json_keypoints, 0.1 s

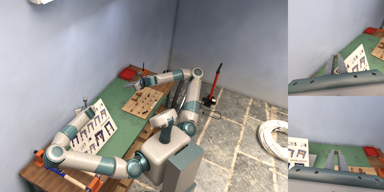R 663 -203 321, 79 25 -56, 30 -95 0, 14. L 663 202 320, 79 -24 -56, -29 -96 0, 14. Base. Camera -527 772 1568, 54 -53 -66, -66 -75 6
{"right": {"points": [567.8, -233.4, 387.7, 657.7, -187.1, 320.8, 667.9, -219.9, 320.7]}, "left": {"points": [567.6, 230.9, 387.6, 657.7, 185.8, 320.2, 667.6, 218.6, 320.3]}, "base": [0.0, 0.0, 0.000]}

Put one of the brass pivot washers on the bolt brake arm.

{"right": {"points": [565.3, -226.9, 390.0, 656.0, -183.2, 323.0, 664.9, -212.3, 323.1]}, "left": {"points": [565.0, 237.3, 387.8, 655.7, 193.3, 320.9, 664.6, 222.5, 320.8]}, "base": [-23.5, 45.6, 0.069]}
